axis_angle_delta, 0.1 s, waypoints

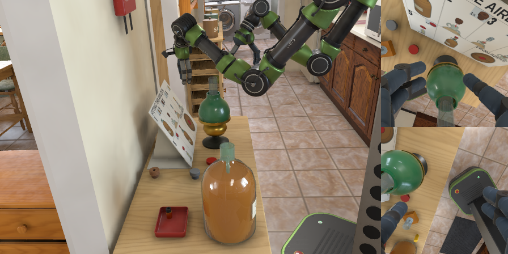R 502 37 365, 0 1 -100, -52 -85 -1, 99, tips 0 -59 145, 12 58 147, -12 57 146. L 648 277 347, 0 0 -100, 83 -56 0, 48, tips 0 33 145, 12 -32 146, -12 -32 147. Base. Camera -273 1306 777, 60 -68 -43, -77 -63 -7

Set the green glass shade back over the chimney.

right position: -0.1 -0.1 -0.1; rotation: -0.86 0.50 0.08 0.4; gripper: 10.0; thumb: 0.0 0.0 0.0; index: 0.0 0.1 0.0; middle: 0.0 0.0 0.0
left position: 0.1 0.0 0.0; rotation: -0.23 -0.29 0.93 0.5; gripper: 4.9; thumb: 0.0 0.0 0.0; index: 0.0 0.0 0.0; middle: 0.0 0.0 0.0
base: -0.1 0.0 0.0
